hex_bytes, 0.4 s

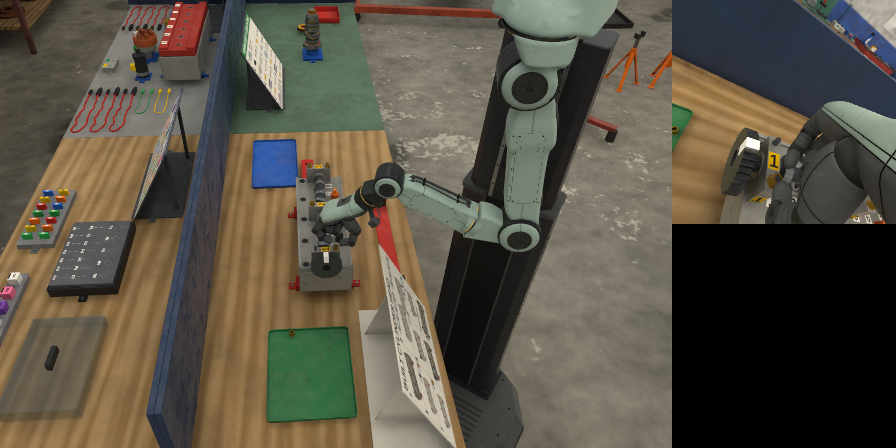R 19 1051 1079, 0 100 0, -96 0 26, 8, tips 22 37 129, 23 76 130, 8 52 90, -13 48 80. Base. Camera 1247, 1 67 74, 100 -2 0

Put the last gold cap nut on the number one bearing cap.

A0B90B6F080B773A88EE0800800800800800800800800800800800800800800800
